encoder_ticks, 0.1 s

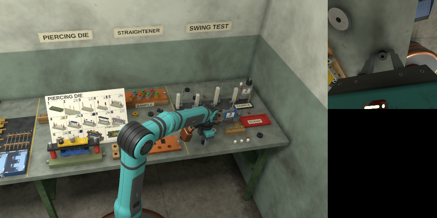R joints 50 2 113 0 65 -155, 436 -454 14, -1 0 -100, -97 -25 1, 42. Base. Camera -685 -33 1300, 74 -12 -67, -13 -99 3
2621,2076,3330,2045,2786,289,42,0,0,2048

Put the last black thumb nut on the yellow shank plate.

2621,2077,3329,2045,2787,289,2,0,0,2048
